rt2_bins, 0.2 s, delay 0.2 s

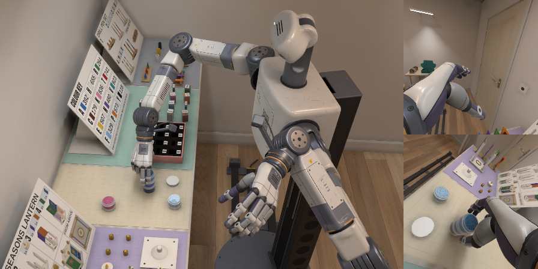R 496 -129 885, 0 -1 -100, 26 97 -1, 62, tips 15 8 124, 24 85 125, 6 85 126, -10 40 66, -22 40 59. L 374 466 1403, 81 18 -56, -10 -90 -43, 96, tips 15 12 123, 21 -106 124, 4 -106 125, -13 -107 122, -28 -104 102. Base. Camera 574 1041 2192, -17 -71 -69, -98 20 3

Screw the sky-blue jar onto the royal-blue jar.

0 128 128 129 127 128 205 92 128 128 128 128 128 128 128 128 128 128 128 128 128 127 129 128 128 128 128 128 128 0 128 128 128 128 128 128 128 128 128 128 128 128 128 128 128 128 128 128
